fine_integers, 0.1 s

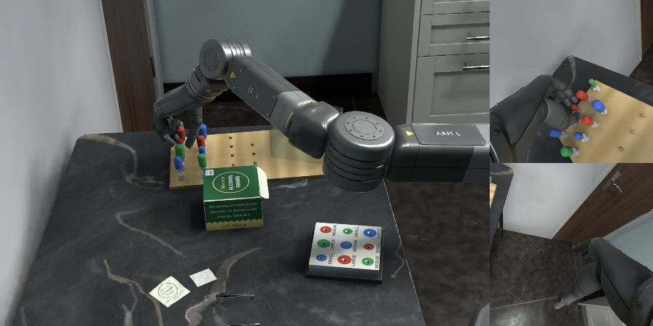R 565 -148 236, 0 0 -100, 100 0 0, 96, tips 15 -12 123, 21 106 124, 4 106 125, -13 107 122, -28 104 102. L 786 317 53, 5 1 -100, -99 -10 -5, 18, tips 15 -30 125, 24 -63 125, 6 -63 125, -10 -40 66, -22 -40 59. Camera 63 1330 796, 42 -73 -55, -88 -47 -5
56474,-14824,23627,-22209,-22204,41,9600,1495,-1202,12307,2111,10563,12424,395,10632,12533,-1254,10667,12163,-2814,10435,10223,78635,31707,5304,-23081,20773,-485,1755,1460,-3038,12460,2380,-6270,12534,599,-6316,12520,-976,-4013,6582,-2161,-3951,5916

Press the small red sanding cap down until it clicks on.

56467,-14820,23630,-22223,-22185,37,9600,1492,-1200,12307,2112,10562,12425,393,10631,12533,-1256,10666,12164,-2815,10434,10224,78955,31749,5404,-23078,20775,-481,1818,1464,-3026,12462,2384,-6290,12540,596,-6308,12522,-979,-4050,6579,-2138,-3951,5888
